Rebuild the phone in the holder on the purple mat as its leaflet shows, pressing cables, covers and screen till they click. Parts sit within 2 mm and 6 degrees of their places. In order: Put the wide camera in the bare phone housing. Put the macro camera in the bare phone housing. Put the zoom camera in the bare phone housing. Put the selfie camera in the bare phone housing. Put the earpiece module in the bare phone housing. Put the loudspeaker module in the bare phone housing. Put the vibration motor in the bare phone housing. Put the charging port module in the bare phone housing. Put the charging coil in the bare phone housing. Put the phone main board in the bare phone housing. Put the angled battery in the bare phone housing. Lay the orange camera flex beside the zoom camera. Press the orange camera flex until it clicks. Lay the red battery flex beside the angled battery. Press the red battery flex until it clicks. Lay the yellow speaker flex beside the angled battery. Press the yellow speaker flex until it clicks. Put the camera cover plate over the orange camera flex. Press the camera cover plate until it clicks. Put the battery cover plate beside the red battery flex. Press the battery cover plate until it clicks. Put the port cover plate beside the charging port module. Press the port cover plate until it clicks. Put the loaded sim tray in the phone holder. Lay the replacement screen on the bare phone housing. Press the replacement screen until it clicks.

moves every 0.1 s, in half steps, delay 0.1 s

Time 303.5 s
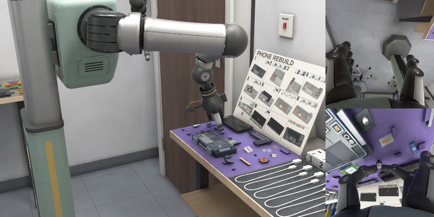C520 R551650612527596509494492600007t500486629i523593637m500511631r477592637e549553541 L476593699500600500539500408126t500576645i523426647m500426647r477426647e408512723

R474476475494472547500
R469488471492466555500e502486486
R468496473490466554500e503476514
R471502478487470548500e498482537
R478508485491478536500e500490544
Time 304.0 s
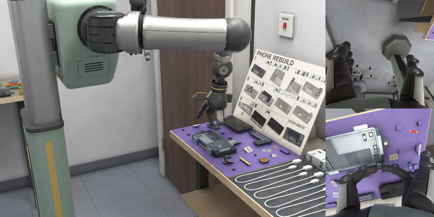C520 R543646606482598503470492595007t500486629i523593637m500511631r477592637e549548535 L476593699500600500539500408126t500576645i523426647m500426647r477426647e408512723

R487512490494486521500e497490538
R494506492496494510500e499496524
Re499498510
hold
hold
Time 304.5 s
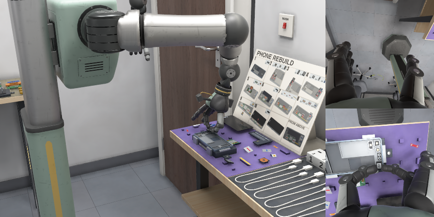C520 R540648604468595496463491592007t500486629i523593637m500511631r477592637e549546542 L476593699500600500539500408126t500576645i523426647m500426647r477426647e408512723

R499504499
R499506499
R499506499500498500500
R499504499
R499502499
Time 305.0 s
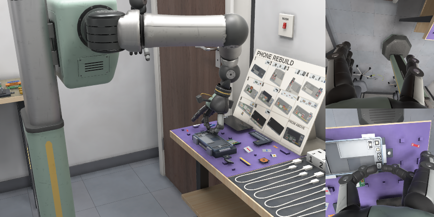C520 R540649604468595496462491592007t500486629i523593637m500511631r477592637e549546543 L476593699500600500539500408126t500576645i523426647m500426647r477426647e408512723

hold
R500500497
hold
Rt500502499i500499501m500497499r500499501
Rt500501500i500499500m500499500
Rt500499500i500500499m500501500r500500499
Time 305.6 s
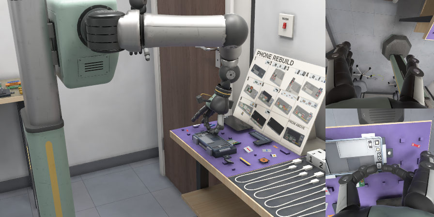C520 R540649604468595496462491592007t500486629i523593637m500511631r477592637e549546543 L475593699500600500539500408126t500576645i523426647m500426647r477426647e408512723

Ri500501499r500500499
Rt500498500m500502500
Rr500501500
Rt500497500m500504501
Rt500497500m500504501
Rt500497500m500504501
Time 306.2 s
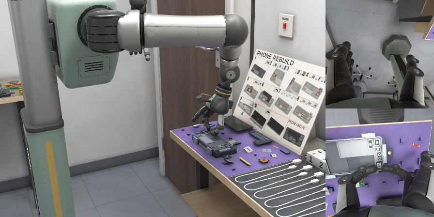C520 R540649604468595496462491592010t500484629i523594636m500512630r477592637e549546543 L476593699500600500539500408126t500576645i523426647m500426647r477426647e408512723

hold
Rt500499500m500503501
R499498499
hold
R499494499t500501500i500501500r500501499
R499490499i500505497m500499500r500506496
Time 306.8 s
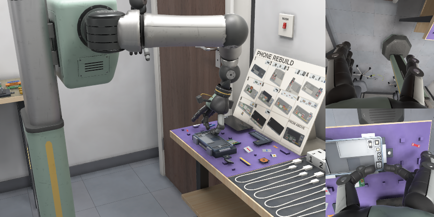C520 R540649604468595496462491592017t500482629i523594636m500516631r477592637e549546543 L476593699500600500539500408126t500576645i523426647m500426647r477426647e408512723

R500484497i500506495r500508494
R498482496t500501500i500505496m500499499r500507495
R497486497r500505496
Rr500503497
Ri500503497r500502498
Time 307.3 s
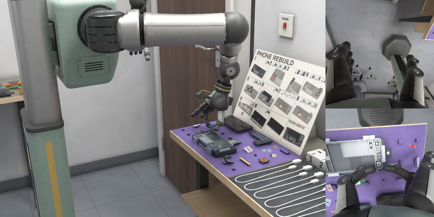C520 R540646604468595496462491592015t500483629i523600632m500515630r477601631e549545542 L475593699500600500539500408126t500576645i523426647m500426647r477426647e408512723

R500500497
R500498494t500498500i500503497m500502500
R502494477501500501500t500495500m500506500
R509492456503500503500t500494500m500506500
R512492432503498506500
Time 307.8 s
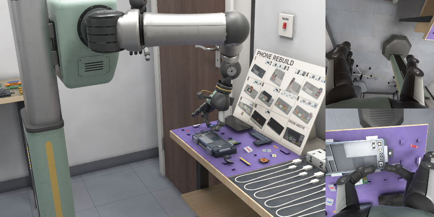C520 R541645601467594496462490592021t500480629i523600632m500519630r477602629e549544540 L476593699500600500539500408126t500576645i523426647m500426647r477426647e408512723

R514494415504498507500
R517498403506498508500
R517500400505496510500t500499500e492492427
R518502402505496510500e491492434
R516504408504498507500e488494437
